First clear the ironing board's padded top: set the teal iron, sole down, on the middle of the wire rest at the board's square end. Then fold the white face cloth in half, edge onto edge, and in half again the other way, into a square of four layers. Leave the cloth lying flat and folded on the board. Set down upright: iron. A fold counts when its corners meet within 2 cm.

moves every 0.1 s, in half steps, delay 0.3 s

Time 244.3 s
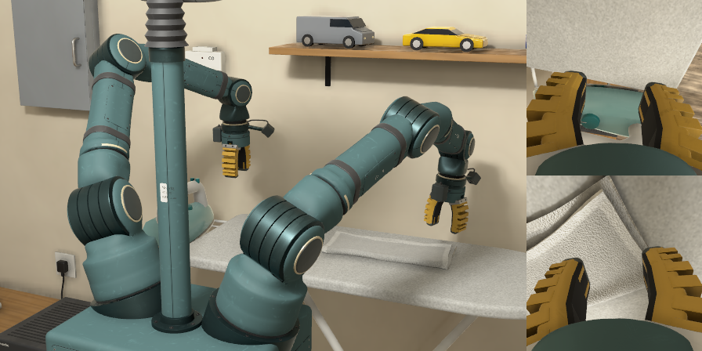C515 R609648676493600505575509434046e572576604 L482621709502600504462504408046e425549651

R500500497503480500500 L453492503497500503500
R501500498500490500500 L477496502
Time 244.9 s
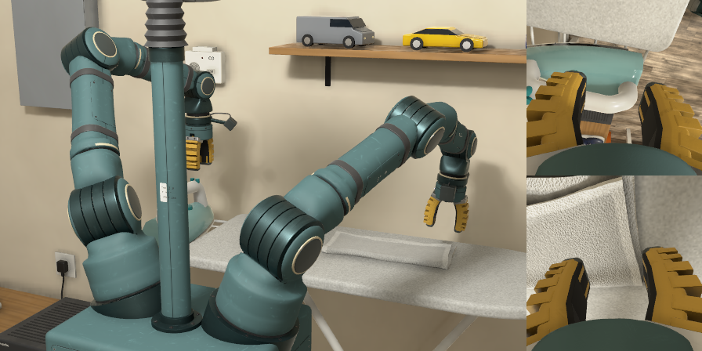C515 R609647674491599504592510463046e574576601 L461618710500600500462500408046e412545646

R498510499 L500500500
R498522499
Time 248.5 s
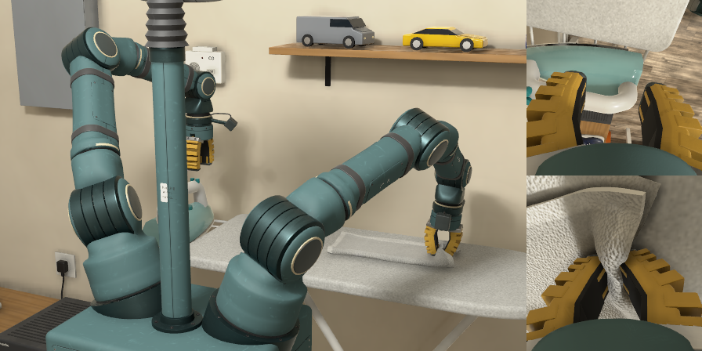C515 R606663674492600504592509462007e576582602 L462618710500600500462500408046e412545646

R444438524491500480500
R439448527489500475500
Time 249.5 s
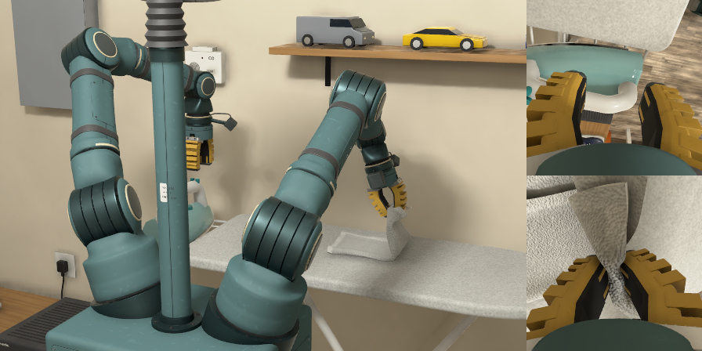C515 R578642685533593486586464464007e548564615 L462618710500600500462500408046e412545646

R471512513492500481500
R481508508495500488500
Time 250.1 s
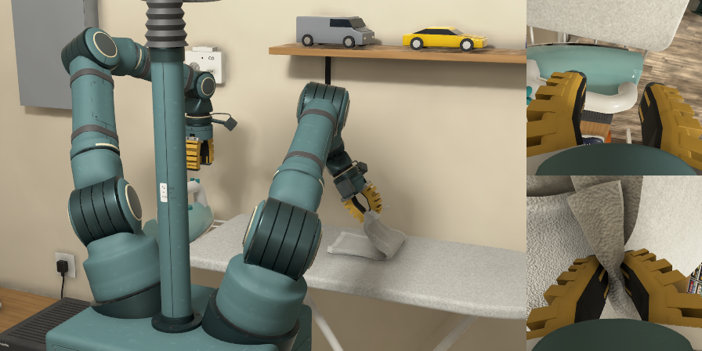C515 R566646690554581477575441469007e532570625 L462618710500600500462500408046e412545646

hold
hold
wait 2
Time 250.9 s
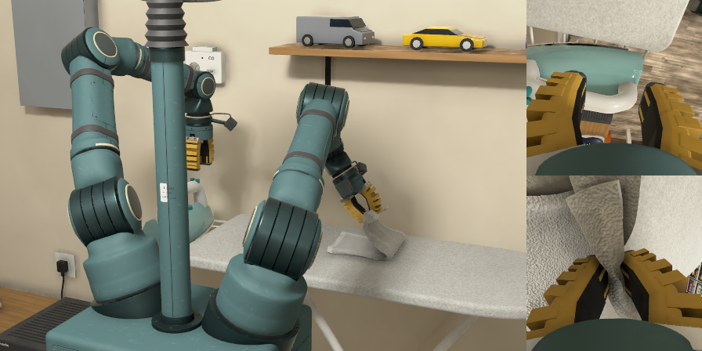C515 R566646690554581477575441469007e532571625 L462618710500600500462500408046e412545646

R466540516492500481500
R467538515491500482500
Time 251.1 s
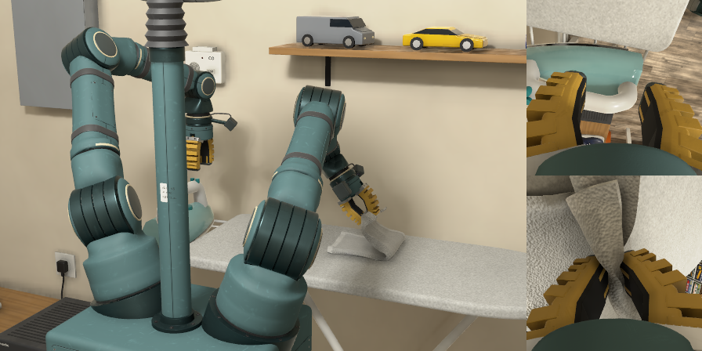C515 R565648691557579476573438469007e530572626 L462618710500600500462500408046e412545646

R474530510493500486500
R482518506496498489500
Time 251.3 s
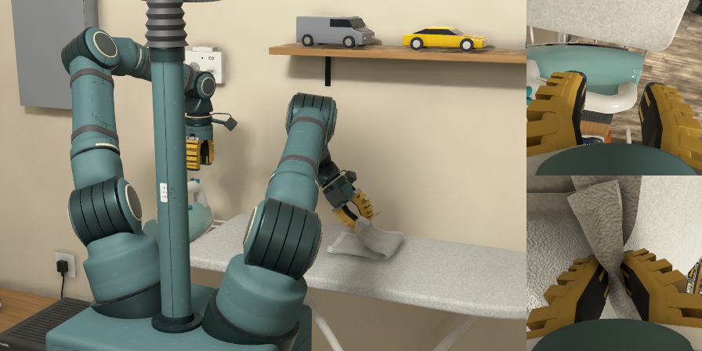C515 R561652692562574474568433471007e527576629 L462618710500600500462500408046e412545646

R492510504
hold
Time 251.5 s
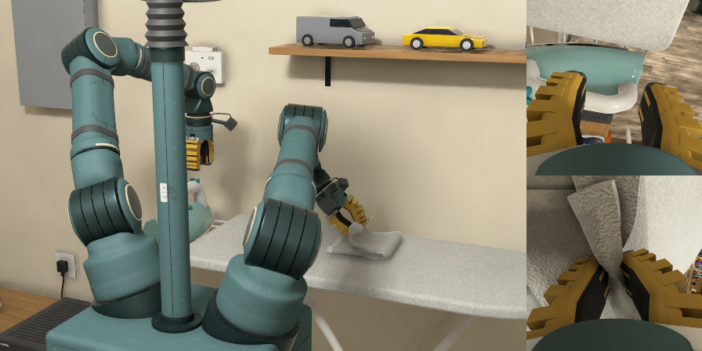C515 R558656694566570472564428473007e522582632 L462618710500600500462500408046e412545646

hold
hold
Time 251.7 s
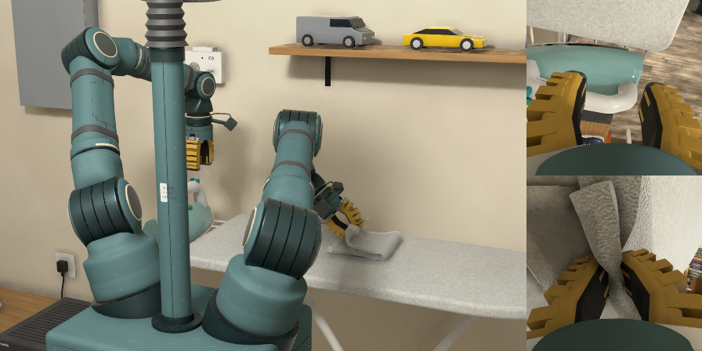C515 R556657694569567472562426474007e520585633 L462618710500600500462500408046e412545646

R500498500500502500527
hold
hold
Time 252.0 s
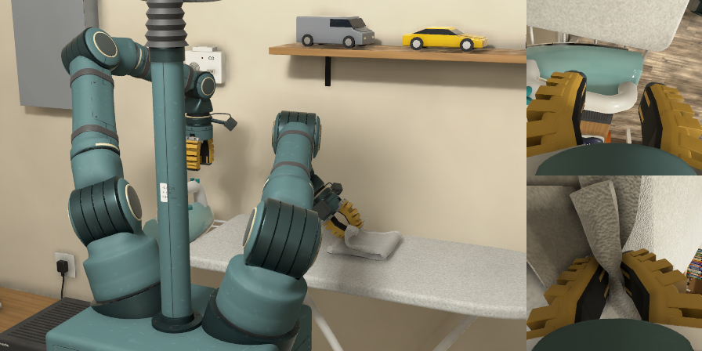C515 R556658694569567472562426474007e519586634 L462618710500600500462500408046e412545646

hold
hold
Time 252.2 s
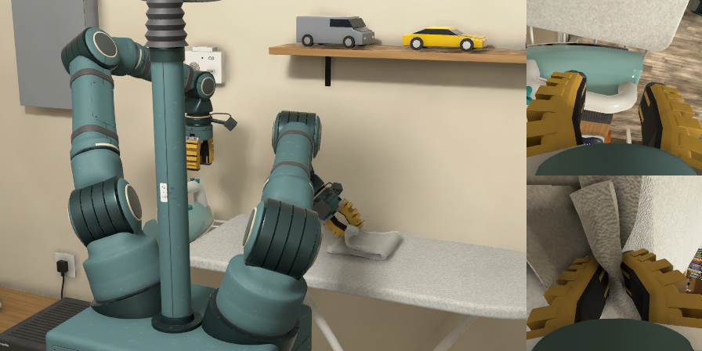C515 R556658694569567472562426474007e519586634 L462618710500600500462500408046e412545646

hold
hold
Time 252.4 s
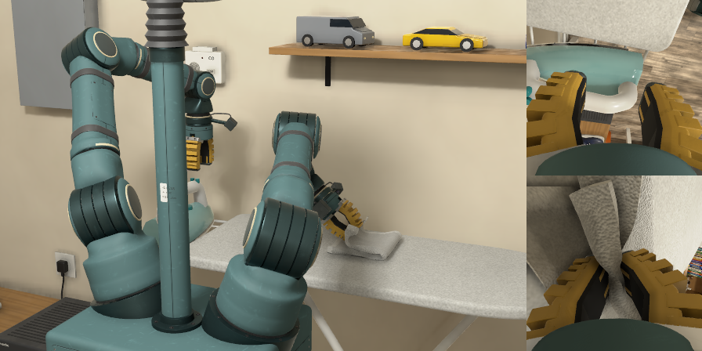C515 R556658694568567471562426473012e519586634 L462618710500600500462500408046e412545646

R492498504500498503500
R480494509501498506500
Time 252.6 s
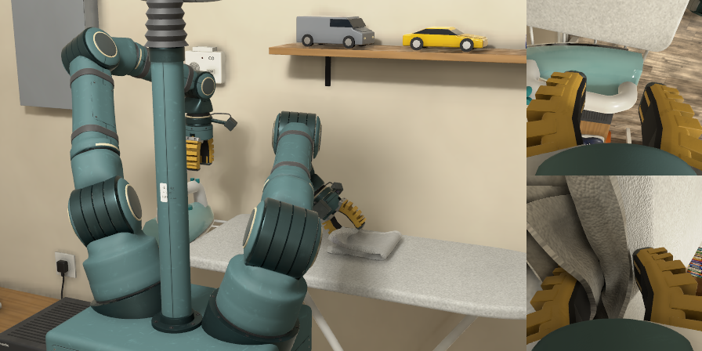C515 R556658694568567471562426474034e519586634 L462618710500600500462500408046e412545646

R460486517504500511500
R449480521507500516500
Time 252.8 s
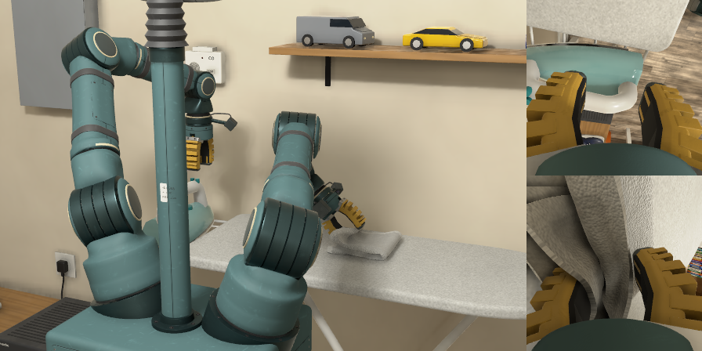C515 R556658694568567471562426474034e519586634 L462618710500600500462500408046e412545646

R452466515514500527500e516458484
R465454502516500537500
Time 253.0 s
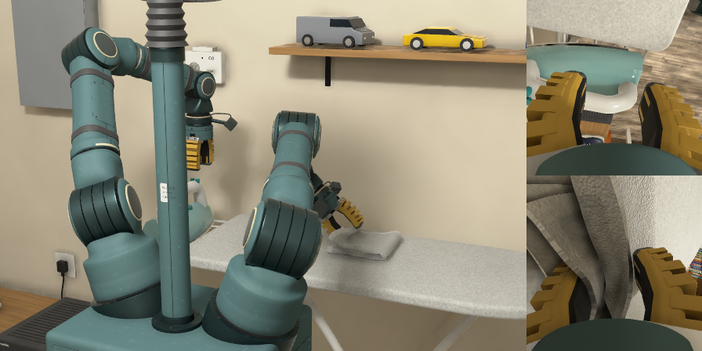C515 R554657695567568472563427474034e519586634 L462618710500600500462500408046e412545646

R482448488518502544500
R492452478519502546500
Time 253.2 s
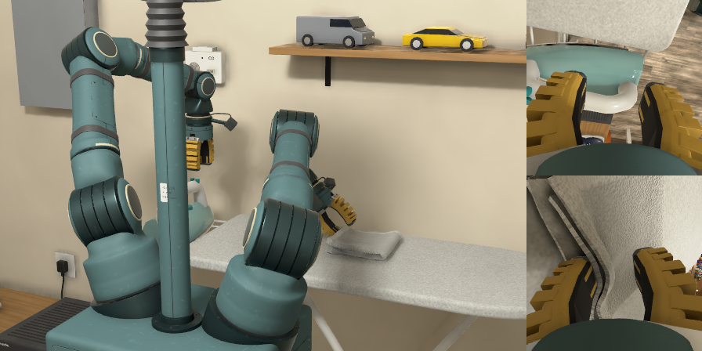C515 R549655697563573473567431472034e518585633 L462618710500600500462500408046e412545646

R504464467520500548500
R511482455520500548500
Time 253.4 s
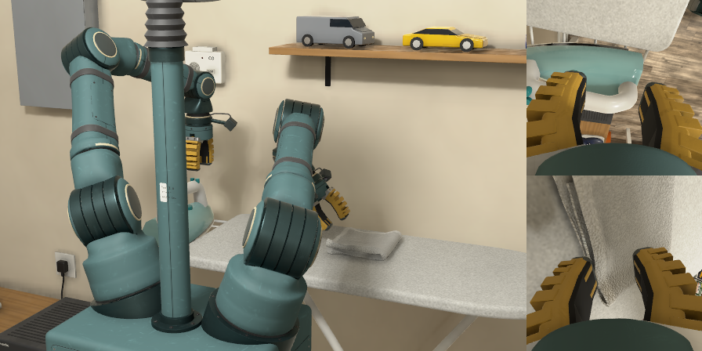C515 R545650698554581478575442469034e521578631 L462618710500600500462500408046e412545646

R518494447520500545500
R520502447518500541500
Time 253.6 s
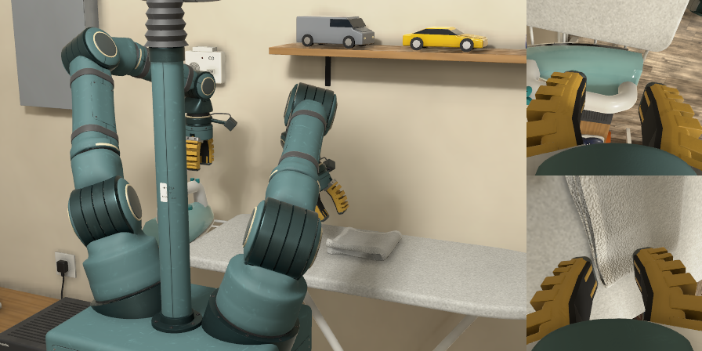C515 R544645696539590484583457465034e528569626 L461618710500600500462500408046e412545646

R517506460511500530500
R512506473506500521500
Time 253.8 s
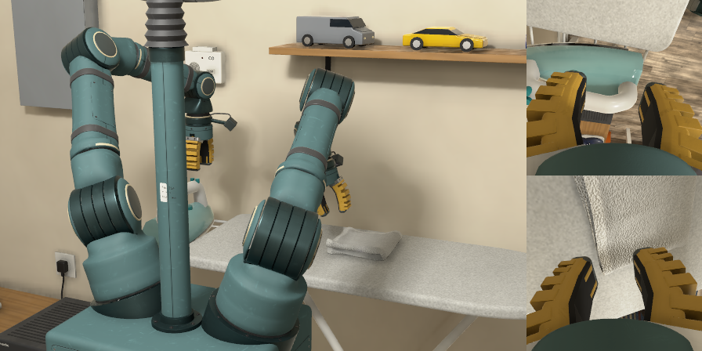C515 R545643691524597490589474463034e536562619 L462618710500600500462500408046e412545646

R505502488
hold
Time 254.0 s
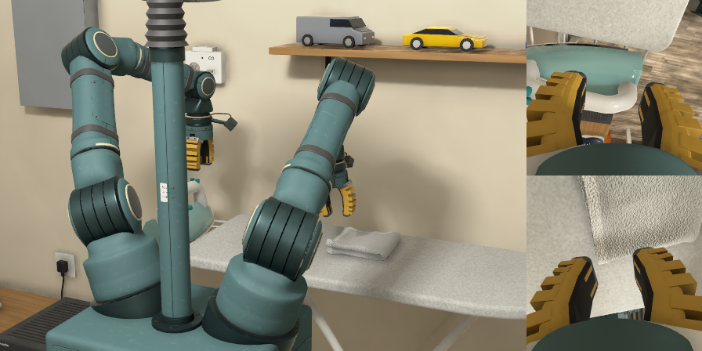C515 R547643686510599497592490462034e544557612 L462618710500600500462500408046e412545646

R500500500
hold
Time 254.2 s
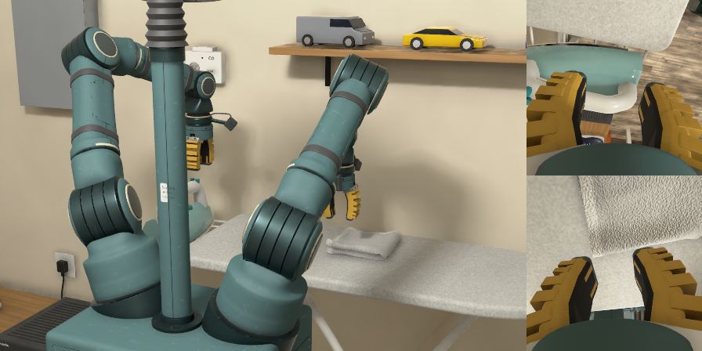C515 R548644683502600500592498461034e548556608 L462618710500600500462500408046e412545646

hold
hold
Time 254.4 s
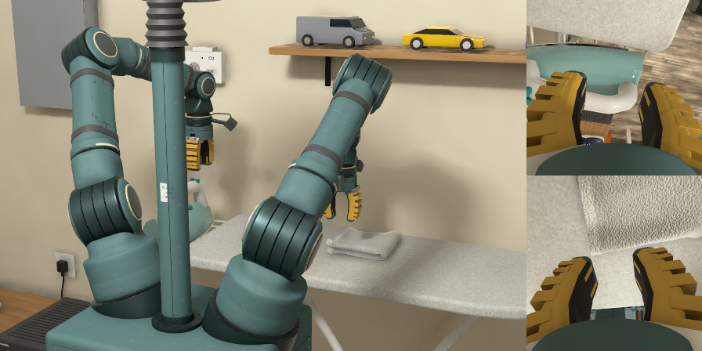C515 R548644682500600500592500461034e549556607 L462618710500600500462500408046e412545646

R500512500502500501500
R500528500
R500550500
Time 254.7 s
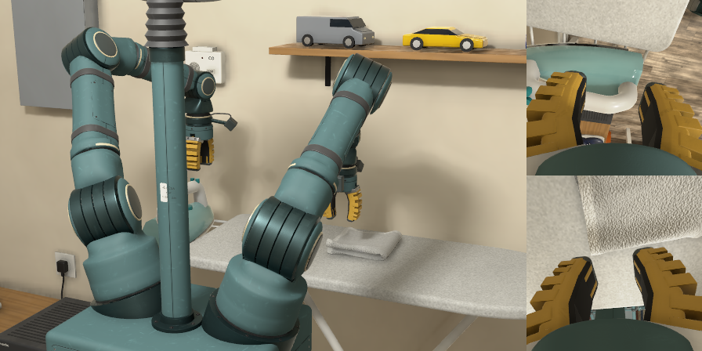C515 R548644682500600500592499461034e549556608 L462618710500600500462500408046e412545646

R500566500
R500568500
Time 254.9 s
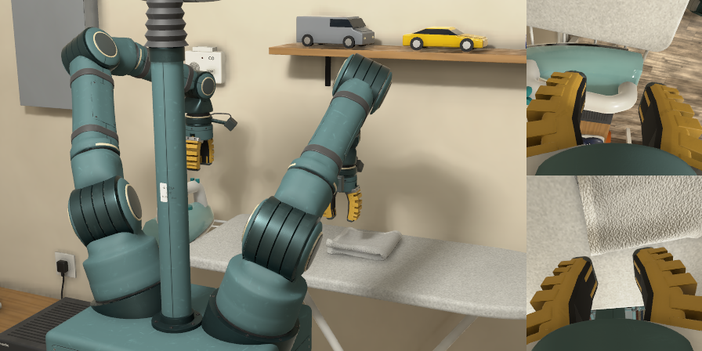C515 R548644682500600500592500461034e549556608 L462618710500600500462500408046e412545646

R501558498
R501542498
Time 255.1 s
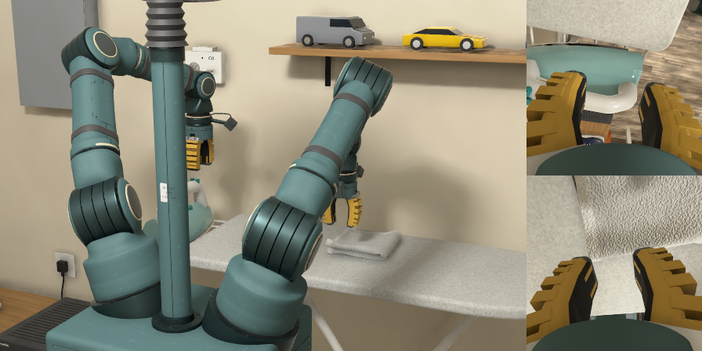C515 R548649683500600500592500461034e550558609 L462618710500600500462500408046e412545646

R500530500
R500516500
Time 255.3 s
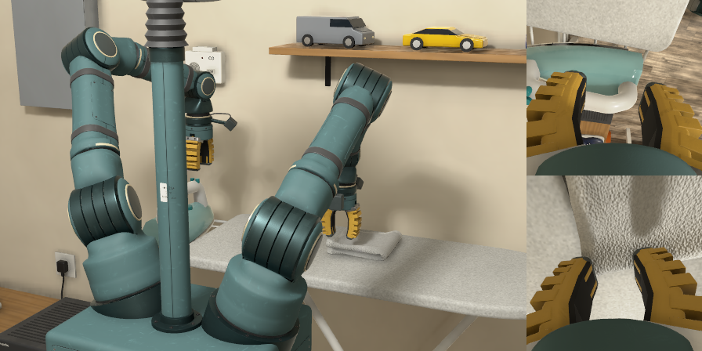C515 R548656683500600500592500462034e550562612 L462618710500600500462500408046e412545646

hold
hold
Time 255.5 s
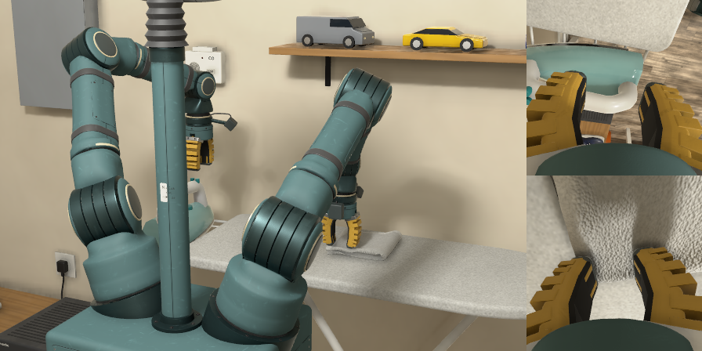C515 R549661682500600500592500462033e550564613 L462618710500600500462500408046e412545646

R500496500498500499536
R498482499
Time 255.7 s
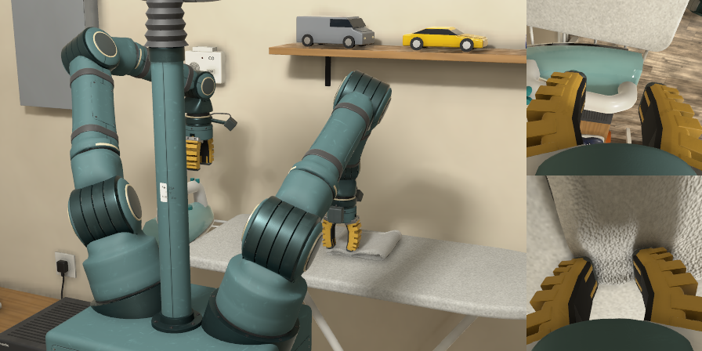C515 R548663683500600500592500461033e550565614 L462618710500600500462500408046e412545646

R498460496
R498438490
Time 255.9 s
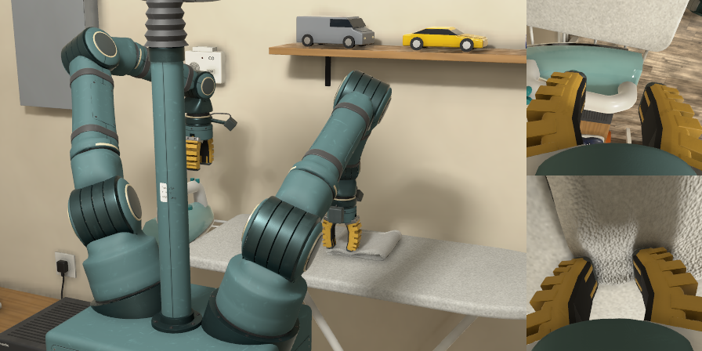C515 R549663682500600501592500461033e550565614 L462618710500600500462500408046e412545646

R494420479e503452458
R488414464
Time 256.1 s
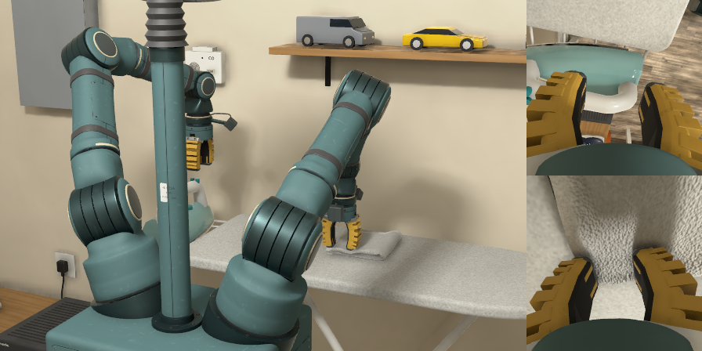C515 R548661682500600500592500461038e550564613 L462618710500600500462500408046e412545646

R487416453
R485422449
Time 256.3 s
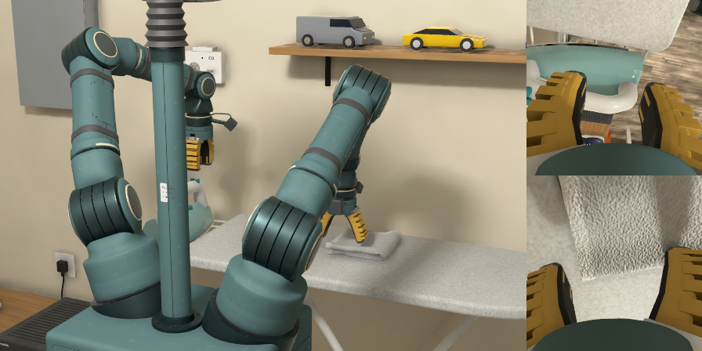C515 R548655681501600500592499461071e550560611 L462618710500600500462500408046e412545646

R485430452
R487442459
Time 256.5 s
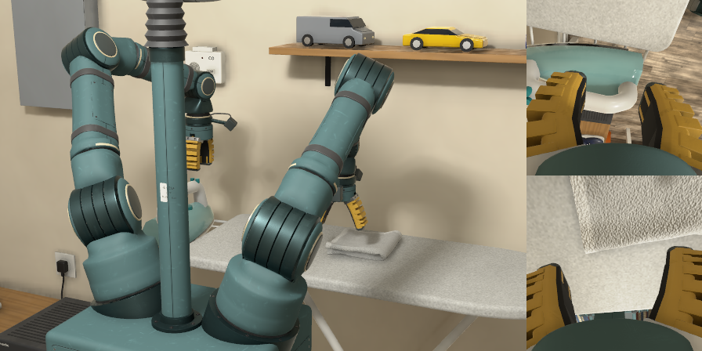C515 R547646678501600500592500461071e550554605 L462618710500600500462500408046e412545646

R491458470
R495472481
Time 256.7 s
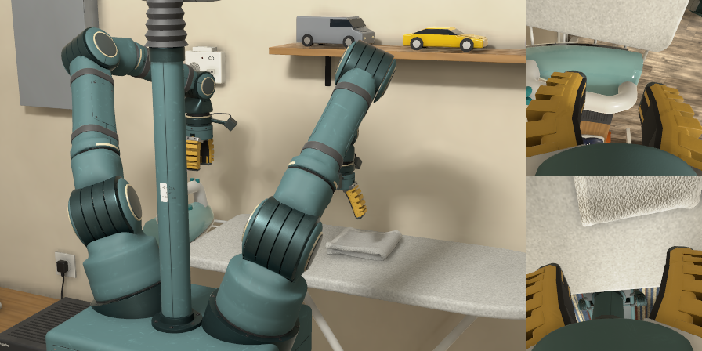C515 R546638673501600500592500461071e549548599 L462618710500600500462500408046e412545646

R496488492
R498496499
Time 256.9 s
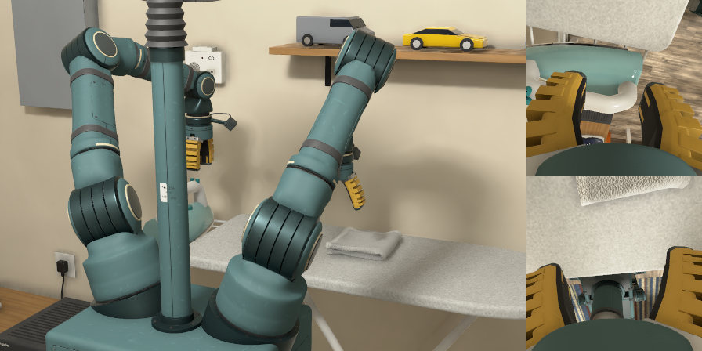C515 R544632668501600500592500462071e549543594 L462618710500600500462500408046e412545646

R500500500
hold
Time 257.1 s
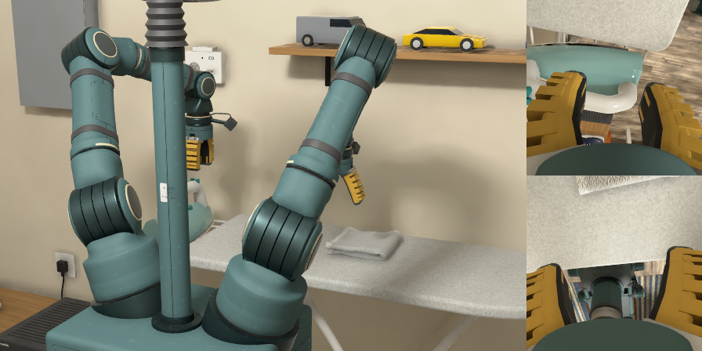C515 R544628666501600500592500461071e548541591 L462618710500600500462500408046e412545646

hold
hold
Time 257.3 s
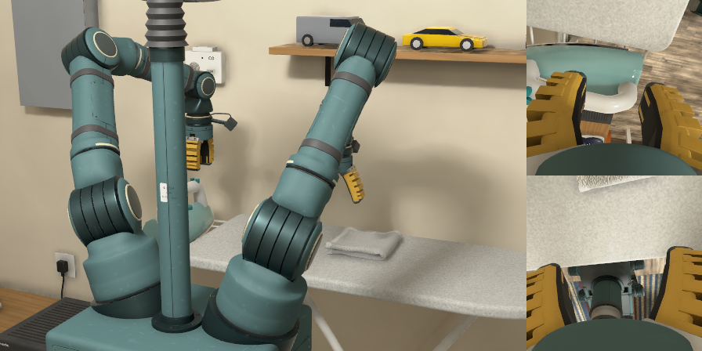C515 R544628666500600500592500461071e548541590 L462618710500600500462500408046e412545646

hold
hold
